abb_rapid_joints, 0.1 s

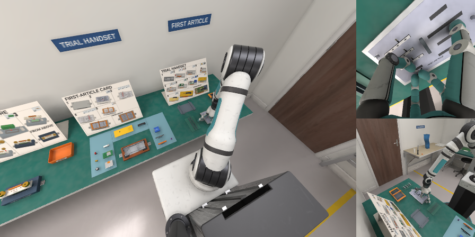R joints 41 37 116 -7 26 144, 403 -319 14, -2 -6 -100, -100 -1 2, 13, tips 0 -13 133, 99 -33 140, 9 11 133, -10 12 133, -100 -33 140. Torso joints 681. Base. Camera 7 155 816, 52 -24 -82, -41 -91 0
MoveAbsJ [41.3,36.7,116.3,-7.0,25.7,144.4], vmax, fine, tool0;
g_MoveTo 12.9;
Set_thumb [0.0,-13.5,132.8];
Set_index [98.5,-32.8,139.8];
Set_middle [8.8,10.7,132.6];
Set_ring [-10.4,12.2,133.1];
Set_little [-100.2,-32.7,139.6];
Set_torso [680.7];
Set_base [0.0,0.0,0.0];

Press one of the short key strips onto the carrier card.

MoveAbsJ [41.1,36.3,116.4,-6.5,26.3,144.2], vmax, fine, tool0;
g_MoveTo 13.6;
Set_thumb [0.0,-12.8,132.8];
Set_index [98.5,-32.2,139.9];
Set_middle [8.6,10.3,132.6];
Set_ring [-10.6,12.7,133.5];
Set_little [-100.1,-32.5,139.5];
